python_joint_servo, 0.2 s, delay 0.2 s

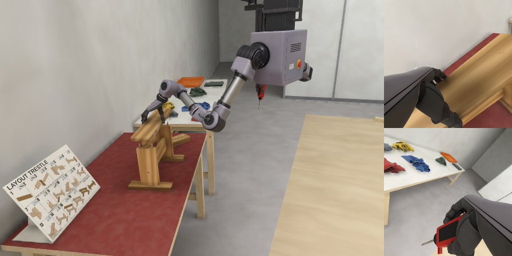R joints -7 58 98 26 -66 59, 448 -620 288, 0 0 -100, 71 -71 0, 31, tips -7 19 121, 22 61 123, 5 70 124, -13 77 122, -32 65 110. L joints 11 29 110 11 -91 37, 503 447 327, -2 -4 -100, -85 -52 4, 94, tips 15 -5 127, 27 -114 119, 5 -114 121, -17 -113 119, -40 -103 103. Torso joints 624. Base. Camera -641 1357 801, 65 -68 -34, -74 -67 -6
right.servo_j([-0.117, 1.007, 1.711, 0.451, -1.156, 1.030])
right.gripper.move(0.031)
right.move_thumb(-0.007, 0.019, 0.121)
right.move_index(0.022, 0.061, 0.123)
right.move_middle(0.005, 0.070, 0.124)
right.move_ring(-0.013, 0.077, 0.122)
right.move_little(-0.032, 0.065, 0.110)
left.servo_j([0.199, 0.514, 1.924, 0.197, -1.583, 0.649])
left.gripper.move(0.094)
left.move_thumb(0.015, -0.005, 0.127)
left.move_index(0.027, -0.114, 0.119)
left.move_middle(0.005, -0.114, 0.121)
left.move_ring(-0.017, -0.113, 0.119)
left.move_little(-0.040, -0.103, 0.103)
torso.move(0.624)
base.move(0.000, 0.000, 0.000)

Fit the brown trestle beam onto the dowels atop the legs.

right.servo_j([-0.111, 1.005, 1.710, 0.450, -1.161, 1.026])
right.gripper.move(0.016)
right.move_thumb(0.010, 0.067, 0.104)
right.move_index(0.020, 0.039, 0.112)
right.move_middle(0.006, 0.055, 0.118)
right.move_ring(-0.010, 0.069, 0.120)
right.move_little(-0.024, 0.066, 0.109)
left.servo_j([0.184, 0.467, 1.874, 0.132, -1.530, 0.616])
left.gripper.move(0.079)
left.move_thumb(0.018, -0.050, 0.121)
left.move_index(0.027, -0.092, 0.124)
left.move_middle(0.005, -0.100, 0.123)
left.move_ring(-0.018, -0.102, 0.122)
left.move_little(-0.040, -0.104, 0.101)
